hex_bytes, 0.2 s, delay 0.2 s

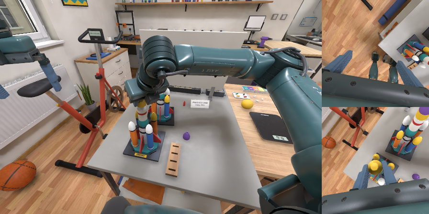R -68 243 344, -31 82 48, 85 1 53, 33. L -346 163 284, 0 100 0, 95 0 30, 110. Base. Camera 487, 0 62 79, 100 0 0

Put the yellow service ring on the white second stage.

7E180182B800800800FFF800800800800800800000800800800
